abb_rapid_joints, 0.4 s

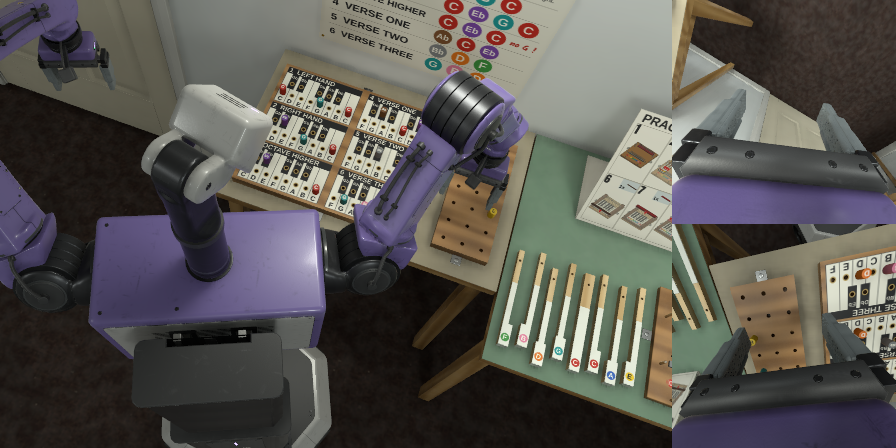R joints 159 19 -45 116 11 -55 -8, 284 -515 154, -19 8 -98, 41 91 0, 94. L joints 151 25 16 97 -12 -74 40, 521 271 254, 0 0 -100, 0 100 0, 94. Torso joints 735. Base. Camera -269 -92 1290, 40 -11 -91, -8 -99 8
T_ROB_R: MoveAbsJ [158.8,18.9,-45.3,116.1,11.0,-54.6,-7.5], vmax, fine, tool0;
T_ROB_R: g_MoveTo 94.0;
T_ROB_L: MoveAbsJ [151.4,24.5,16.0,96.7,-12.0,-74.4,40.3], vmax, fine, tool0;
T_ROB_L: g_MoveTo 94.0;
Set_torso [734.9];
Set_base [0.0,0.0,0.0];

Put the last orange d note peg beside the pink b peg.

Stop;
